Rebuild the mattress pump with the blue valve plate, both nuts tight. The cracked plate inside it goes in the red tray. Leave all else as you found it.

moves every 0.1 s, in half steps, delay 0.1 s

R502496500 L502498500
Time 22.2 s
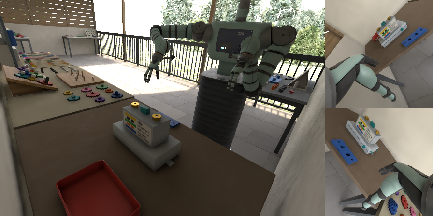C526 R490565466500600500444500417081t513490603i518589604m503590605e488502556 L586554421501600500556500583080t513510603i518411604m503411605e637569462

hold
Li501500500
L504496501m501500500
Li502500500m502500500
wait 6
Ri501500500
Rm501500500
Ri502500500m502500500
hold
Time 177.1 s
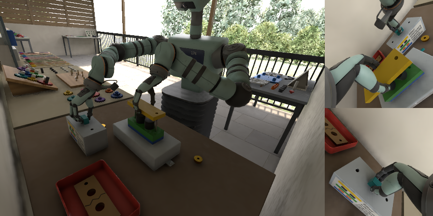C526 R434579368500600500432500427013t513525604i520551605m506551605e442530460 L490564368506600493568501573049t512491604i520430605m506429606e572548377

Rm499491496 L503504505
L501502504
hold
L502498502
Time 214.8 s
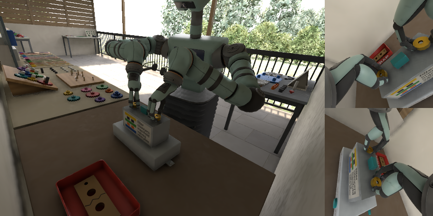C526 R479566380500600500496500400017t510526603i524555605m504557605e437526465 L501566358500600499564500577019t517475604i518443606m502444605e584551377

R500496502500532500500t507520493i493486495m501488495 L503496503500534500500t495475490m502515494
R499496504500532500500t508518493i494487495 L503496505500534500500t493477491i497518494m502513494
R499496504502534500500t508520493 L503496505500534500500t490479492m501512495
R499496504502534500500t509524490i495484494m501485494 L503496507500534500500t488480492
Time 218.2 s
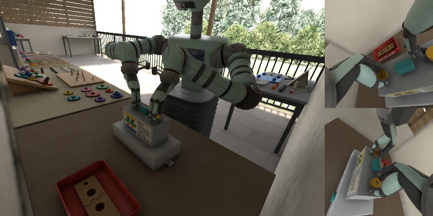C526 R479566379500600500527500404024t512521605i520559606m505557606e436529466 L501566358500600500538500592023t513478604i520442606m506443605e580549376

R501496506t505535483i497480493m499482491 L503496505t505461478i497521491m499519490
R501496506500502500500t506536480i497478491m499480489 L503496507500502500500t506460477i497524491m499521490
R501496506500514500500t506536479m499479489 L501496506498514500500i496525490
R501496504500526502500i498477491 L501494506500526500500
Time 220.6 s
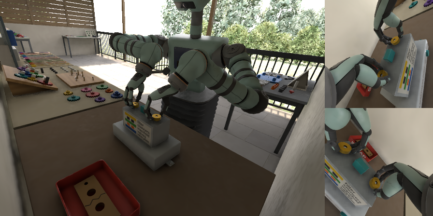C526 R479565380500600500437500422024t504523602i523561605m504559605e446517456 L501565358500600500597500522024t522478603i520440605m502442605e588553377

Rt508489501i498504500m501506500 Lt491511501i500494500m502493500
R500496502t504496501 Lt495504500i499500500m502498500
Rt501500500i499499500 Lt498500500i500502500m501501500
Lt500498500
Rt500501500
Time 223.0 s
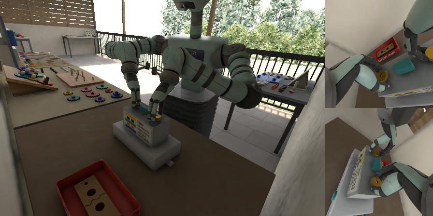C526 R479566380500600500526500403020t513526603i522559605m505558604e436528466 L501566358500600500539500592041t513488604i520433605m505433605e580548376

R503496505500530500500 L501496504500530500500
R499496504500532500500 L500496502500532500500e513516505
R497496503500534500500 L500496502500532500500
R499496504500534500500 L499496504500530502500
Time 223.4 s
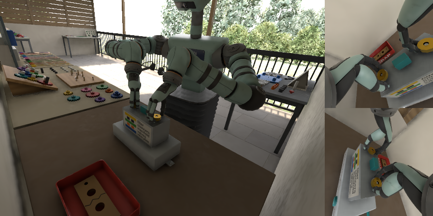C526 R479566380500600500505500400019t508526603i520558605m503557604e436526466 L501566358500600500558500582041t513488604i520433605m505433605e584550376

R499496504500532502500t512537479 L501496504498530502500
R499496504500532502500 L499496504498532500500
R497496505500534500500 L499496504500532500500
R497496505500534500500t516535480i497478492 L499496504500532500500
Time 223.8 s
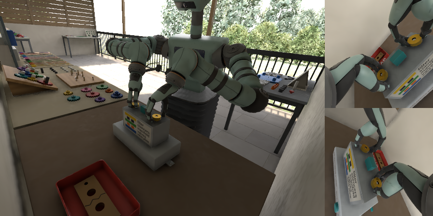C526 R480566380500600500482500402017t505527602i520556605m503557604e438524463 L501566358500600499576500565041t513488604i520433605m505433605e587551377

R499496506500534500500t517534481i496479492m501481491 L500496502500532500500
R499496506500534500500t518533483i495481493m501482492 L499496504500530500500
R501494504502534500500t518530485 L501496504500530500500
R503494505502534500500t514522491i497485495m501488495 L502496502500530500500
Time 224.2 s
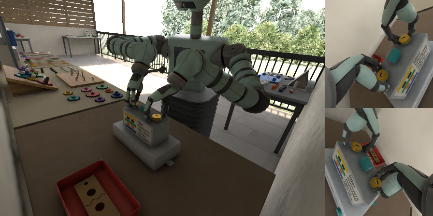C526 R479566380500600499458500409016t504528602i521557605m504556604e441521460 L501566358500600500589500545041t513488604i520433605m505433605e589552377

R502494502500528502500t505508498i499494498m500496499 L502496502500526500500
R502494502500522502500t500499500i500499500m499501500 L501496504500520500500
R502492502500518500500t501499500i499501500m499502500 L501494504500514500500
R500492502500512500500i499500500m499500500 L500492502500510500500
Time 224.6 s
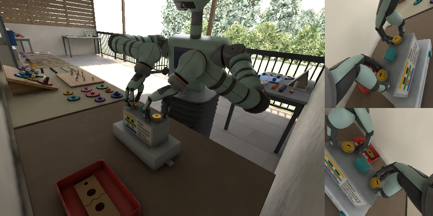C526 R479566380500600500441500419017t502527602i523557605m504557604e445519457 L501566358500600500596500526041t513488604i520433605m505433605e589552377

R498494502500506500500t503500500i499500500m500500499
Rt503497500i499503500m500503500
Rt507487501i499509499m501511500
R502496502t510485502i498509499m501510501
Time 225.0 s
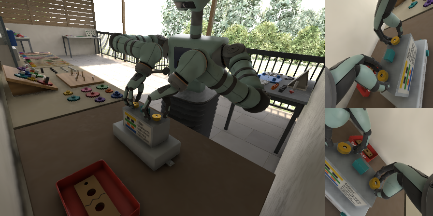C526 R479565379500600500437500422022t502524602i522559606m503558604e446518456 L501565358500600500598500522041t513488604i520433605m505433605e589552377

Rt510487502i499505500m501506501
Rt505496501i499501500m501500501
L501496504
Rt500502500m501499500
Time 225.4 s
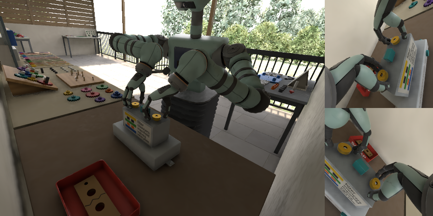C526 R479565379500600500437500423044t513510604i521567605m504567605e446518456 L501565358500600500598500522041t513488604i520433605m505433605e589552377

hold
hold
R499478504 L500478502
R499456504t500497500i500503500m500503500 L502456502t500503500i500497500m500497500
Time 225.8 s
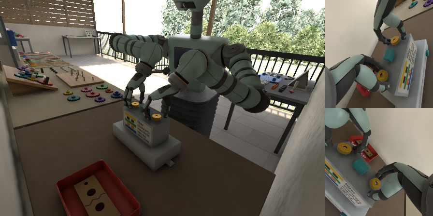C526 R479565379500600500437500423042t513512604i520566605m505566605e446518456 L501565358500600500598500522041t513488604i520433605m505433605e589552377

R499442512t500492500i500509500m500509500 L508442502t500509500i500492500m500492500e492472490
R495436521t500491500m500509500 L518436500t500509500i500491500m500491500
R490440539t500494500 L536440494i500494500
R486450554 L552450489
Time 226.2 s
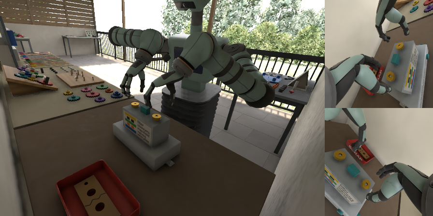C526 R478553382500600499437500422057t513505604i520574605m505574605e445511458 L504553357500600500598500522056t513495604i520426605m505426605e589545374

R484460564 L560458487
R484466566 L564464487
R484474554 L552474489
R490480539 L534482493
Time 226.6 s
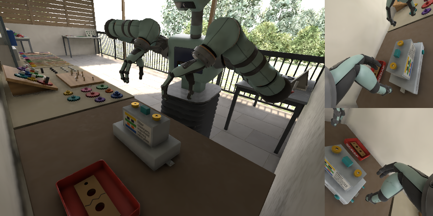C526 R475545395500600499437499422059t513503604i520575605m505575605e437503467 L517544354499600500597501522059t513497604i520425605m505424605e599539373

R493490521 L517490498
hold
R500498502
hold
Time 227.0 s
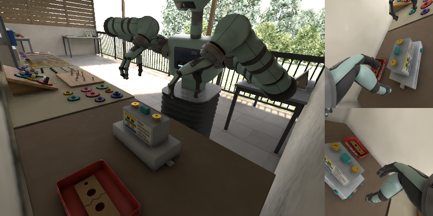C526 R474543399500600500437500422059t513503604i520575605m505575605e435501471 L521543353500600500598500522059t513497604i520425605m505424605e603538373

hold
hold
hold
hold
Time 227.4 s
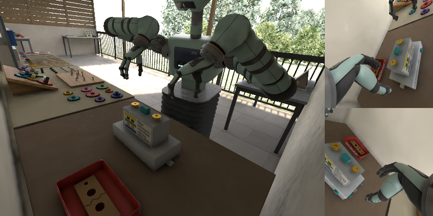C526 R474543399500600500437500423059t513503604i520575605m505575605e435501471 L521543353500600500598500522059t513497604i520425605m505424605e603538373

hold
hold
hold
hold
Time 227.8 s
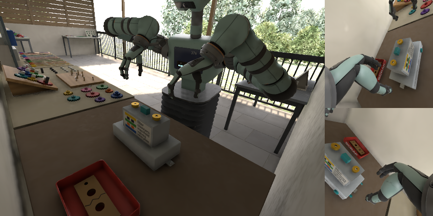C526 R474543399500600500437500423059t513503604i520575605m505575605e435501471 L521543353500600500598500522059t513497604i520425605m505424605e603538373

done
